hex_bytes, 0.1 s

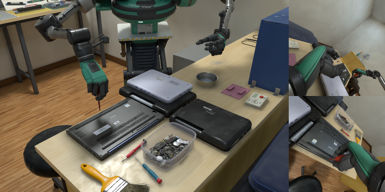R -183 488 829, -17 98 10, 67 18 -72, 10, tips 15 32 124, 24 58 125, 6 56 125, -10 43 56, -22 42 51. L 239 377 1041, -89 2 -46, -46 3 89, 42, tips 15 -18 124, 23 -75 126, 6 -75 125, -10 -40 66, -21 -39 60. Base. Camera 584, -1 51 86, 100 2 0

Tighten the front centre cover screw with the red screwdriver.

8048017FA7DA791597FE78008008008008008008008008008008008008008008008008008008008008008FE800800800800800800800800800800800800800800800800800800
